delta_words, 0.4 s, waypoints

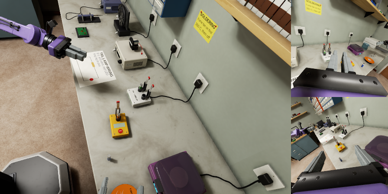R 30 528 76, 7 30 95, 97 21 -14, 94. L -186 517 576, 96 13 -25, -25 -6 -97, 16. Camera 783, 14 79 60, 98 -17 0

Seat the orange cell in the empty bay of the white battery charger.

R right 0 L right 69 down 71 near 94 tipaway 1 ccw 14 tipleft 20
